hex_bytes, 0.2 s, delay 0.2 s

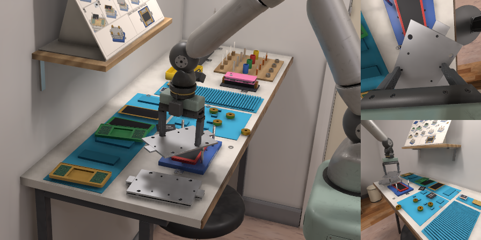R 36 729 1424, 0 100 0, 89 0 -45, 95. Camera 839, 2 43 90, 100 -5 0

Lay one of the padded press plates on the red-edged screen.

9418137FF8017FC6132CB
